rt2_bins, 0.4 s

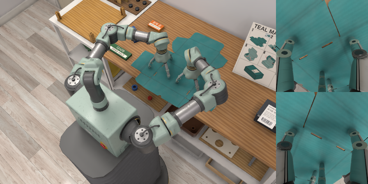R 547 -98 15, 1 0 -100, -100 -5 -1, 142, tips 0 -82 147, 72 42 146, -71 41 147. L 538 101 15, 1 0 -100, 100 5 1, 142, tips 0 82 147, 71 -41 147, -72 -41 147. Base. Camera -248 -616 1346, 35 45 -83, 67 -74 -12

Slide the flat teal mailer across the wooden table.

0 88 128 128 128 126 124 0 128 128 128 127 128 128 128 128 128 91 127 128 128 127 124 0 128 128 128 128 128 128 128 128 128 128 128 128
